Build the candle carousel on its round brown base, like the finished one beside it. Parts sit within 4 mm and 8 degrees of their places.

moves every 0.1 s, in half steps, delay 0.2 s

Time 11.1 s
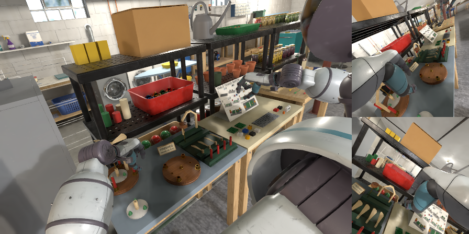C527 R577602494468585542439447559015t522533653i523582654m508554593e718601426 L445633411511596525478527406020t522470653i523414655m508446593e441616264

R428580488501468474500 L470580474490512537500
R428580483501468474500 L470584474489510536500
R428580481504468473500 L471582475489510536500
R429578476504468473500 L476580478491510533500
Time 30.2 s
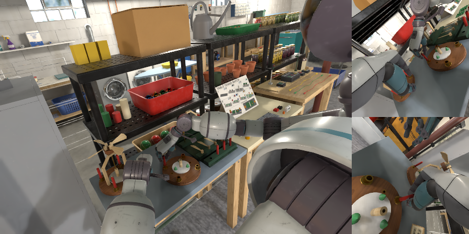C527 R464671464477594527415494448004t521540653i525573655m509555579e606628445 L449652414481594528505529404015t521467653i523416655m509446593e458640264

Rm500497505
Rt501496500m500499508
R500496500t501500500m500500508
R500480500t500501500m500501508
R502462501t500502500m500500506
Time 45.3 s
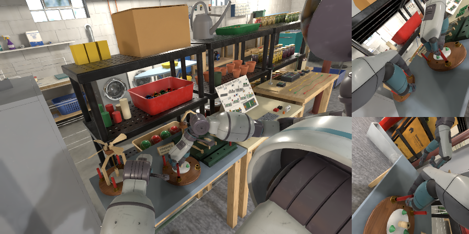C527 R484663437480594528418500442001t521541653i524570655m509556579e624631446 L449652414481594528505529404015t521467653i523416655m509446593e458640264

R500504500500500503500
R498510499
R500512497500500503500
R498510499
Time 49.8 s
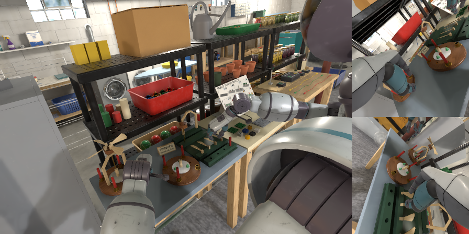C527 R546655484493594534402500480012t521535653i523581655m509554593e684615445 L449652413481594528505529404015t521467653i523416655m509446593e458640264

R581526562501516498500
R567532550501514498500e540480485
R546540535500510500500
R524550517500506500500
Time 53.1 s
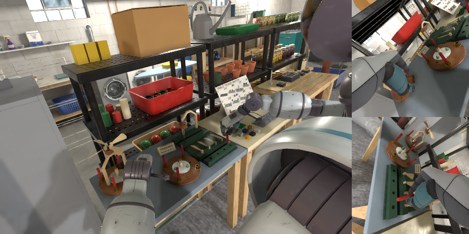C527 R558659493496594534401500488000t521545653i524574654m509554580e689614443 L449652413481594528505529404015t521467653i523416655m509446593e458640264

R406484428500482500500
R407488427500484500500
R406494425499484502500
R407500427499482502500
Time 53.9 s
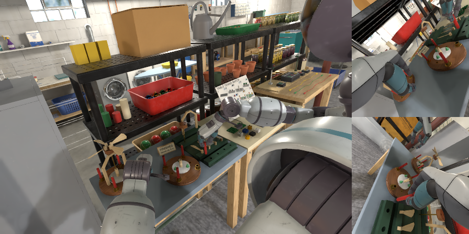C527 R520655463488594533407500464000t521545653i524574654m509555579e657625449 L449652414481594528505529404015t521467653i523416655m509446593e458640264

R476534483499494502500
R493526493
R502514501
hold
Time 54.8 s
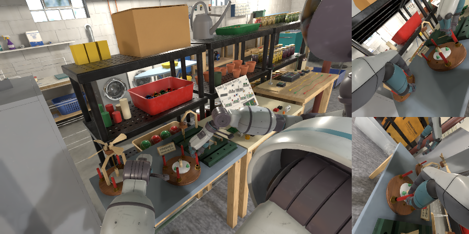C527 R511663456485594531409499458000t521545653i524574654m509555579e652629447 L449652413481594528505529404015t521467653i523416655m509446593e458640264

R502510501499500504500
R498510499
R498512499
R500508500
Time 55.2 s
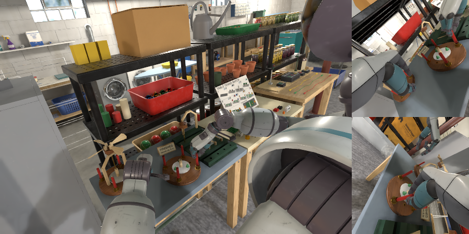C527 R511665456480593530409494459000t521545653i524574654m509555579e655631445 L449652414481594528505529404015t521467653i523416655m509446593e458640264

hold
hold
hold
R500508500
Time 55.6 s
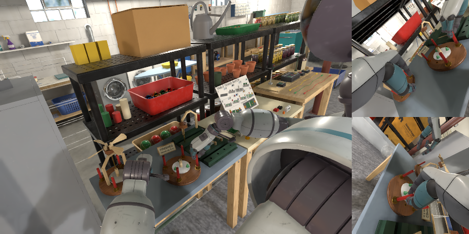C527 R511667456480593530409494459000t521545652i524574654m509555579e655631445 L449652413481594528505529404015t521467653i523416655m509446593e458640264

R500518500
R500522500
R500520500t501507498i501492498
R500514500t500502499i500497499
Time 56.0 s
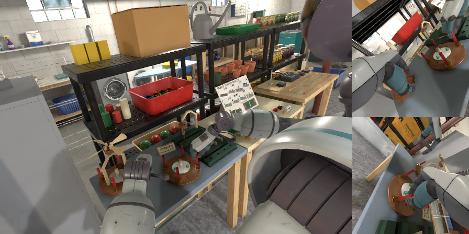C527 R511668456480593530409494458000t521545652i524574654m509555579e655632444 L449652413481594528505529404015t521467653i523416655m509446593e458640264

R500510500t500499500i500501500
hold
R499504502t501499500i500501500
Ri500501500
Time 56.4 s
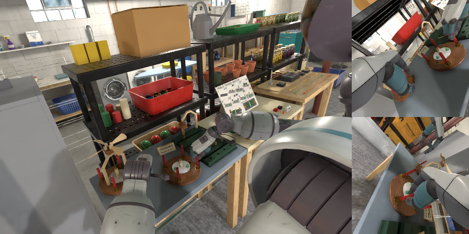C527 R511671456480593530409494458001t521544652i524575654m509555579e655633443 L449652413481594528505529404015t521467653i523416655m509446593e458640264

Rt500497500i499503500
Rt500492500i499506500m500500502
Rm500500505
R500496500m500497507
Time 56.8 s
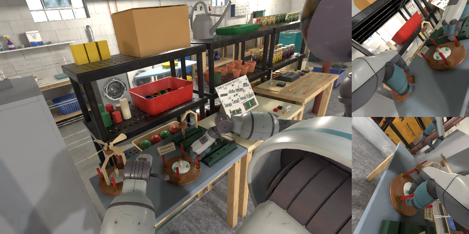C527 R511671456480593530409494458004t521542653i524577654m509555579e655633444 L449652414481594528505529404015t521467653i523416655m509446593e458640264

R500478500i500501500m500499509
R500460500m500500506e500480514
R500446500t500499501m500501505
R500446500
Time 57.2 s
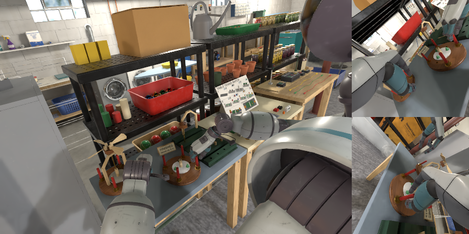C527 R511668456480593530409494459012t521535652i523582655m509553588e655631445 L449652414481594528505529404015t521467653i523416655m509446593e458640264

R500464500m500500503
hold
hold
hold
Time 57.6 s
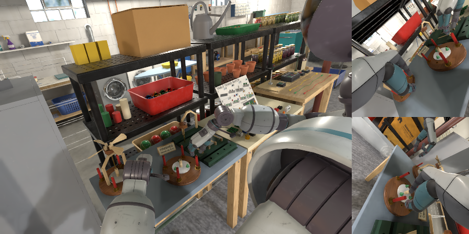C527 R511660456480593530409494459013t521534653i523582655m509554592e655628447 L449652413481594528505529404015t521467653i523416655m509446593e458640264

hold
Rt500494501i500508502m499501506
Rt500479503i501524503m498505527
Rt500463501i504537501m497533553
Rt501460498i506537498m498562555
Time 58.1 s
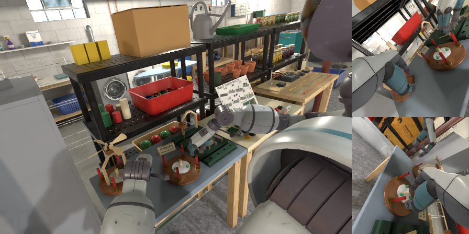C527 R511660456480593530409494459024t521528655i523591657m508554601e655628447 L449652413481594528505529404015t521467653i523416655m509446593e458640264

Rt501471495i505524496m499570533
Ri503512497
Rm500521500
hold
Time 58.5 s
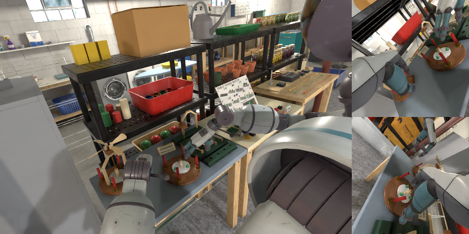C527 R511660456480593530409494458117t522488652i529628654m506624655e655628447 L449652413481594528505529404015t521467653i523416655m509446593e458640264

Rt500499500m500502500
hold
hold
R499486512497508500500t500507502i500496501m500499500
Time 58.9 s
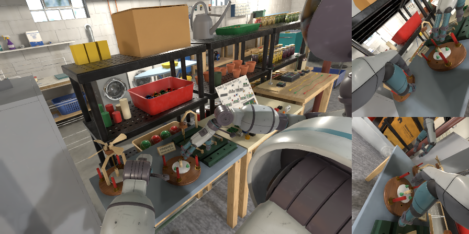C527 R511660456480593530409494458119t522486652i529629654m506630655e655628447 L449652414481594528505529404015t521467653i523416655m509446593e458640264

R497470528494518501500t500510501i500492501m500496500
R495458555492528501500t500512501i500489501m500492500
R494458577490534500500t500511500i501489500m500490500
R494460594488536499500t499511500i501490500m500489500
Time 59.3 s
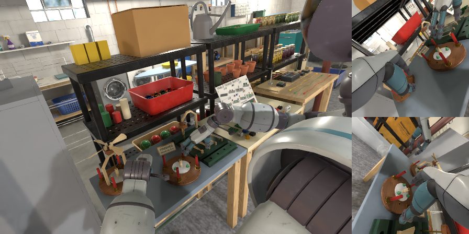C527 R511655462483594529405492469107t522496653i529621655m506626655e653627448 L449652413481594528505529404015t521467653i523416655m509446593e458640264

R495462600488538499500t499511500i500490500m500489500
R494464601490538500500t500511500i500490500m500489500
R494466601492538501500t500511500i500489500m500489500
R493468603490538503500t500511500i500489500m500489500
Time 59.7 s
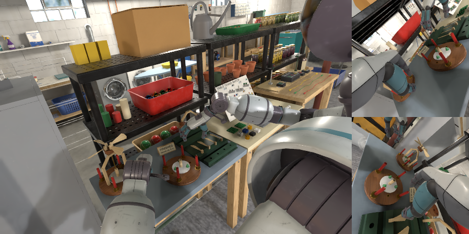C527 R510647481490597524401491495081t521509653i530608655m506612655e648624451 L449652414481594528505529404015t521467653i523416655m509446593e458640264

R494472604489538502500t500510500i500489500m500489500
R495474607490538500500t500509500i500495500m500489500
R493474606490538500500t500501500i500495500m500490500e457470519
R493476606490540500500t500501500i500496500m500495500
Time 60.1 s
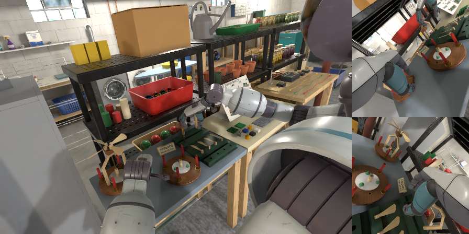C527 R509641502495598518403491522055t521521653i530595655m506599655e640620454 L449652413481594528505529404015t521467653i523416655m509446593e458640264

R493478606492538501500t500498500i500499500m499500500
R495480607493538500500t500504500i500498500m500499500
R495482607493538500500t500501500m500498500
R494486609490538500500i500499500m500499500
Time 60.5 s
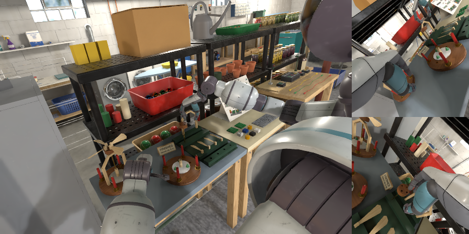C527 R508637524498599511413493548052t521522653i530593655m506594655e629614457 L449652413481594528505529404015t521467653i523416655m509446593e458640264

R494492609490538500500t500505499i500496499m500498499
R494498604493538500500t500501500i500500499m500499500
R495506593493536500500i500501500
R497520566496528499500
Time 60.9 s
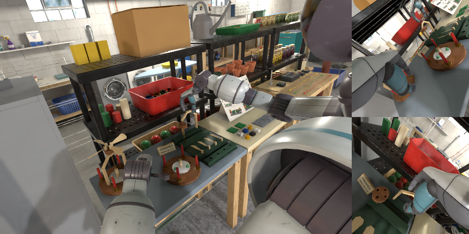C527 R507635545500600502429499570045t521526653i530590654m506592654e614605459 L449652414481594528505529404015t521467653i523416655m509446593e458640264

R498530540500516500500i500501501
R500536517503508500500
R503534507
R500522500
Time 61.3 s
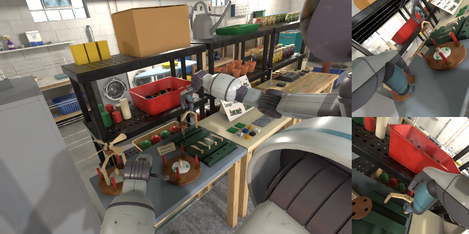C527 R506640555500600499439501579047t521524653i530592655m506592655e606601459 L449652413481594528505529404015t521467653i523416655m509446593e458640264

hold
hold
hold
R500508503t500502500i500497500m500498500
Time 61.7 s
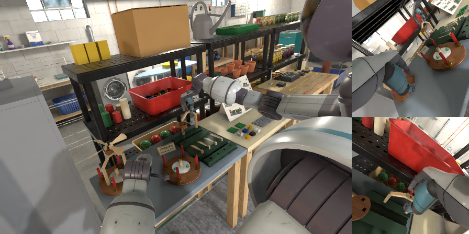C527 R506642555500600500439500580047t521524653i530592655m506591655e606602458 L449652414481594528505529404015t521467653i523416655m509446593e458640264

R499512504t500505500i500494500m500495500
R499512504t500505500i500494500m500495500
R499504502t500505500i500494500m500495500
Rt500504500i500494500m500495500
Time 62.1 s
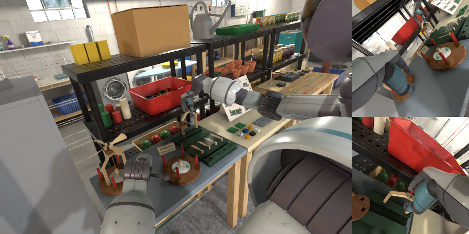C527 R506644555500600500439500579039t521528653i530587655m506587655e605603458 L449652414481594528505529404015t521467653i523416655m509446593e458640264

Rt500504500i500494500m500495500
Rt500505500i500494500m500495500
Rt500505500i500494500m500495500
Rt500505500i500494500m500495500
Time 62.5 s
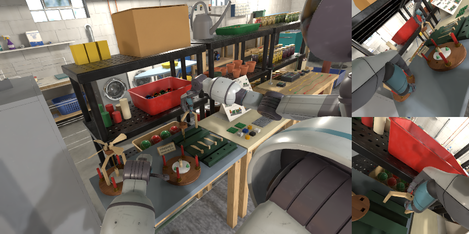C527 R506644555500600500439500579028t521532653i530580655m506582655e605603458 L449652413481594528505529404015t521467653i523416655m509446593e458640264

Rt500505500i500494500m500495500
Rt500505500i500493500m500495500
Rt500505500i500493500m500495500
Rt500501500i500498500m500495500
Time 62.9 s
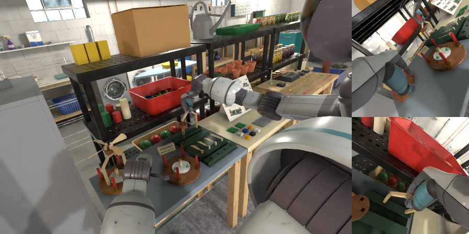C527 R506644555500600500439500579016t522538654i530573655m506576655e605603458 L449652414481594528505529404015t521467653i523416655m509446593e458640264

Ri500499499m500495500
Rm500494500
Rt500507498i500494498m500500499
Rt501511497i500492498m500500498
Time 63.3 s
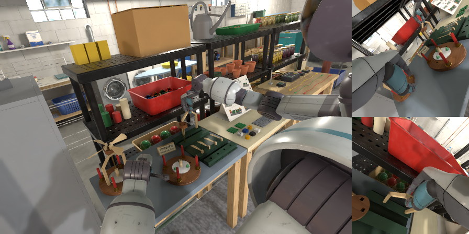C527 R506644555500600500439500579014t521537654i530571655m506571655e605603458 L449652413481594528505529404015t521467653i523416655m509446593e458640264

R500498500t501513497i500491498m500499498
R500488500
R500474500e505484506
R500450500
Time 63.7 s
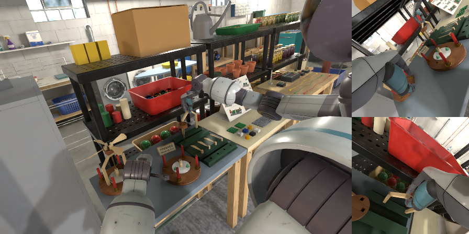C527 R506644555500600500439500580012t522539654i530570655m506572654e605603458 L449652414481594528505529404015t521467653i523416655m509446593e458640264

R500428497
R499410492
R498398486
R495390477
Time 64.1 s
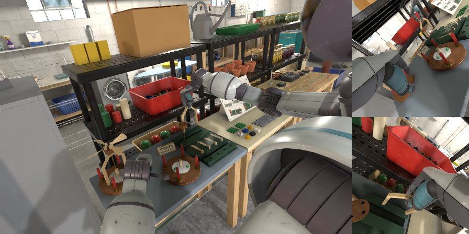C527 R506631555500600500439500579012t521539654i530570655m506572654e606597460 L449652414481594528505529404015t521467653i523416655m509446593e458640264

R492392463
R488400447e510470510
R486412434
R483430417
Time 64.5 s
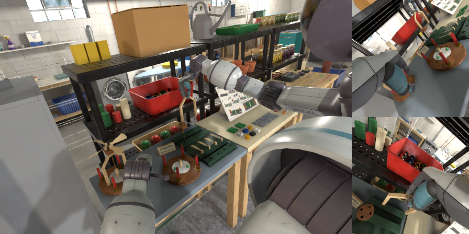C527 R505609548500600500439500580012t521539654i530570655m506572654e608590462 L449652414481594528505529404015t521467653i523416655m509446593e458640264

R481448406498502499500
R478470396
R476488392
R476506389e507530493
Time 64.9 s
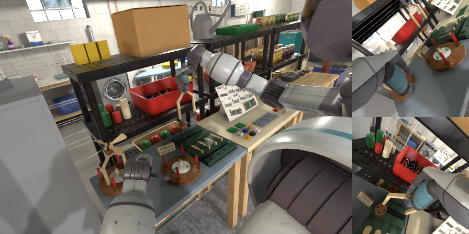C527 R501597529500600501440499580012t521539654i530570655m506572654e610591463 L449652413481594528505529404015t521467653i523416655m509446593e458640264

R476520389e504532491
R477530391
R476538392
R477548395
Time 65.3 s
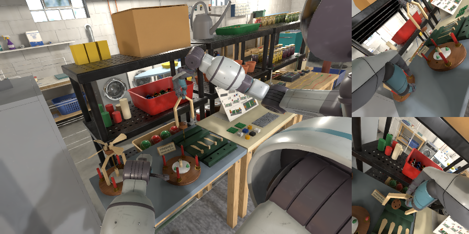C527 R496600507500600501440499580012t521539654i530570655m506572655e611598461 L449652414481594528505529404015t521467653i523416655m509446593e458640264

R477554398497502500500
R479558402
R481562406
R481566410e492544480
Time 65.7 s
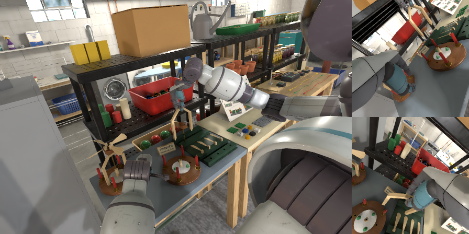C527 R492610486499600500441500581012t521539654i530570655m506572654e610608457 L449652413481594528505529404015t521467653i523416655m509446593e458640264

R481572413e493544478
R484578420t503511497i499491497e496546475
R486582426498500499500
R490580446
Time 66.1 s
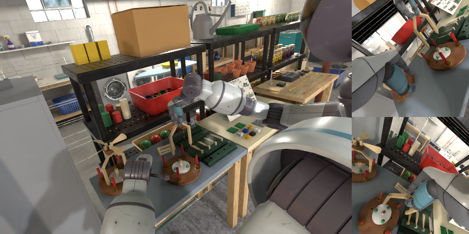C527 R488624468500600500441500581012t521539654i530570655m506572654e609618452 L449652413481594528505529404015t521467653i523416655m509446593e458640264

R493570465
R496550482
R497530493
R500512500
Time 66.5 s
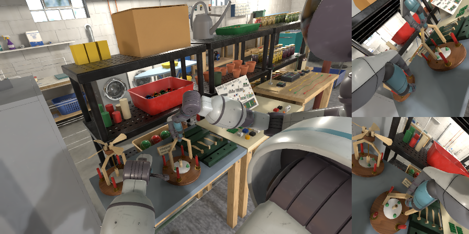C527 R487639460500600500441500581012t522539654i530570655m506572654e609626447 L449652414481594528505529404015t521467653i523416655m509446593e458640264

hold
hold
hold
R498502503503504502500
R497504505504508505500
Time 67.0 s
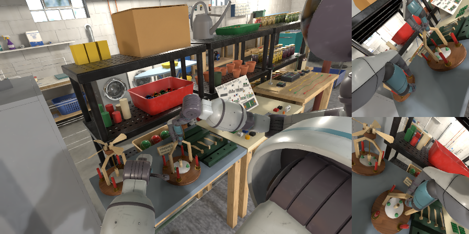C527 R487640460500600499441500581012t522539654i530570655m506572654e610627447 L449652413481594528505529404015t521467653i523416655m509446593e458640264

R496508502504506505500
R499508502
R499506502502502501500
hold
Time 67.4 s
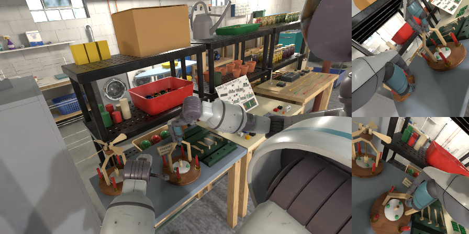C527 R486641461497600502444497583012t522539654i530570655m506572654e610628446 L449652413481594528505529404015t521467653i523416655m509446593e458640264

hold
hold
R500502500
R500506500
R500510500
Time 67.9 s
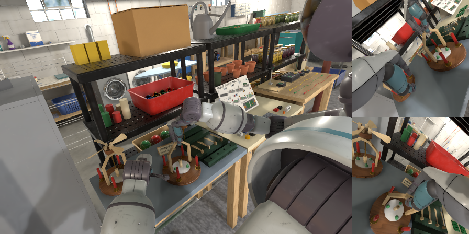C527 R486642461497600502445497583012t522539654i530570655m506572654e610629446 L449652414481594528505529404015t521467653i523416655m509446593e458640264

R500510500
hold
hold
hold
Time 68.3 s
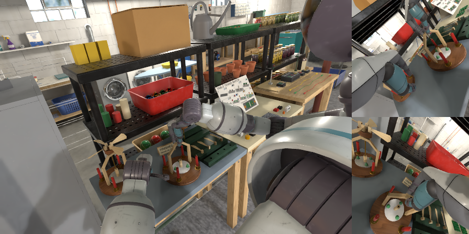C527 R486644461497600502445497583012t522539654i530570655m506572654e611629445 L449652414481594528505529404015t521467653i523416655m509446593e458640264

R500506500
R500514500t501508498i500493497m500498499e506500502
R500514500t500503500i500498500m500499500
R500506500t500499500i500501500m500501500
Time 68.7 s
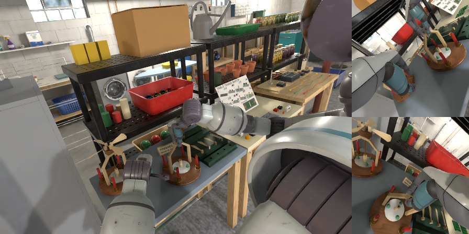C527 R486645461497600502445497583012t521539654i530570655m506572654e611630445 L449652413481594528505529404015t521467653i523416655m509446593e458640264

hold
Ri500501500m500501500
Rt500499500i500501500m500502500
Rt500497500i500503500m500503500
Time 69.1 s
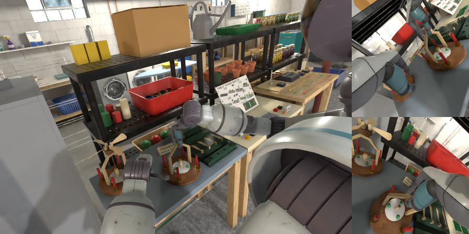C527 R486646461497600502445497583015t521537654i530572656m506574655e611629445 L449652413481594528505529404015t521467653i523416655m509446593e458640264

Rt501494500i500509500m500507500
Rt500493500i500512499m500509500
Rt500496499i500509499
Rt500500499
R500496500t500503500i499500500m501500500
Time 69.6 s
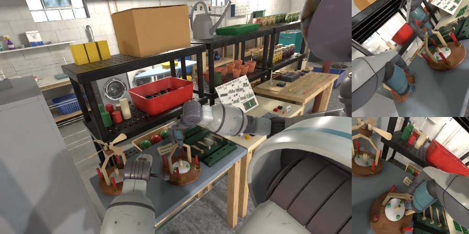C527 R486646461497600502445497583031t521531654i530582655m506582655e611630445 L449652413481594528505529404015t521467653i523416655m509446593e458640264

R500482500t500499500i500503500m500503500
R500464503500498500500i500502500m500502500
R501452513501492498500t500494500i500505500m500506500
R503454527504484498500t500492500i500507500m500508500
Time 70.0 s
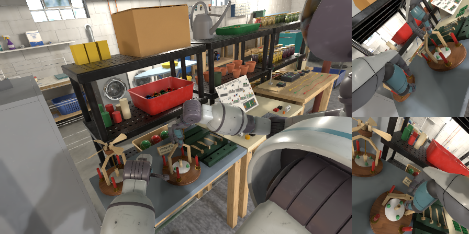C527 R486642461497600502444497583034t521531653i530585655m506585655e611628446 L449652414481594528505529404015t521467653i523416655m509446593e458640264

R507464545508476496500t500490500i500510500m500510500
R511472557509468494500t500489500i500511500m500511500
R512480565509464494500t500489500i500511500m500511500
R511486567508464496500t500490500i500510500m500509500
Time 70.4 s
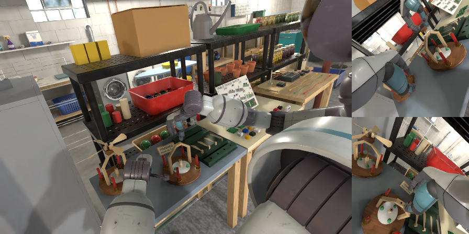C527 R487634469499600507432495573054t521521653i530595655m506595655e613622451 L449652413481594528505529404015t521467653i523416655m509446593e458640264

R513492568508464496500t500494500i500506500e537466524
R511494567509464494500m500503500
R512496570511464495500
R511502567510464497500
